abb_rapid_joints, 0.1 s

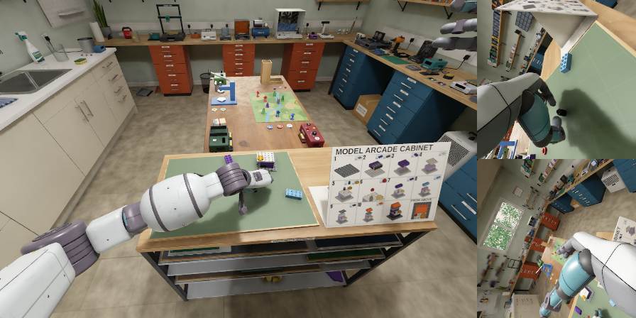R joints 26 60 37 136 -111 83 -54, 519 -417 617, 72 69 -12, 61 -70 -38, 119, tips 21 -14 152, 30 130 154, 6 130 155. L joints 58 27 -71 107 25 -54 0, 641 -112 33, 46 7 -89, -33 94 -10, 15, tips 24 -33 133, 26 -83 135, 9 -54 93. Torso joints 546. Camera 140 -6 670, 72 -5 -69, -7 -100 0
T_ROB_R: MoveAbsJ [25.8,60.3,37.5,136.0,-110.7,82.8,-54.5], vmax, fine, tool0;
T_ROB_R: g_MoveTo 119.0;
T_ROB_R: Set_thumb [21.3,-13.6,151.9];
T_ROB_R: Set_index [30.0,129.6,153.6];
T_ROB_R: Set_middle [5.7,130.2,154.5];
T_ROB_L: MoveAbsJ [57.7,26.7,-71.1,106.7,24.6,-54.0,-0.3], vmax, fine, tool0;
T_ROB_L: g_MoveTo 15.3;
T_ROB_L: Set_thumb [24.3,-33.1,132.8];
T_ROB_L: Set_index [25.7,-83.4,135.2];
T_ROB_L: Set_middle [8.6,-54.2,92.5];
Set_torso [546.0];

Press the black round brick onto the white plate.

T_ROB_L: MoveAbsJ [57.0,26.6,-71.2,106.1,23.8,-53.1,-0.4], vmax, fine, tool0;
T_ROB_L: g_MoveTo 12.7;
T_ROB_L: Set_thumb [24.3,-35.6,132.8];
T_ROB_L: Set_index [25.8,-79.9,135.2];
T_ROB_L: Set_middle [8.7,-54.3,92.7];
